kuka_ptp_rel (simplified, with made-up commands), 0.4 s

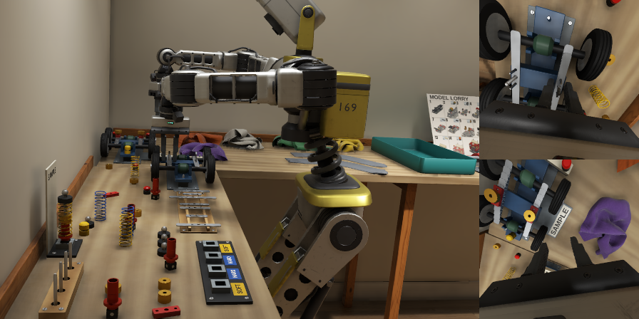R joints 112 74 -111 88 -84 90 -124, 430 -459 150, 0 0 -100, -68 -73 0, 44. L joints 85 -16 -93 67 -94 86 -2, 387 -158 69, 0 0 -100, 100 9 0, 21. Torso joints 372. Base. Camera 291 1311 384, -8 -98 -21, -100 6 7

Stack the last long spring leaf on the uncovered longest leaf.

L: PTP_REL {A1 2.33, A2 0.80, A3 1.83, A4 1.70, A5 1.54, A6 2.01, A7 -0.06}
L: GRIP(20.7)
